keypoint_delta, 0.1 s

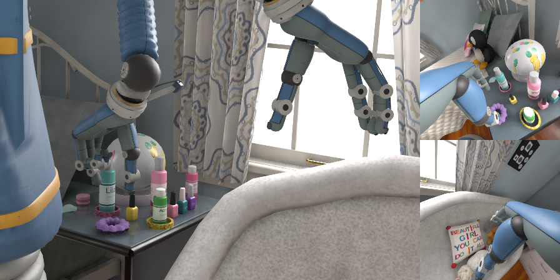R 222 233 1268, 0 100 0, 97 0 23, 154, tips 26 -17 196, 37 167 199, 7 168 200, -22 168 194. L -215 466 1611, 9 99 7, 80 -3 -59, 53, tips 27 -19 198, 27 -128 200, 11 -70 118, -18 -65 105. Camera 585, 1 22 98, 100 -5 0

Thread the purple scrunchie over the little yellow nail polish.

R500500500500500500500500500 L501523492505499498496501501t500501500i500497500m500500501r500500502
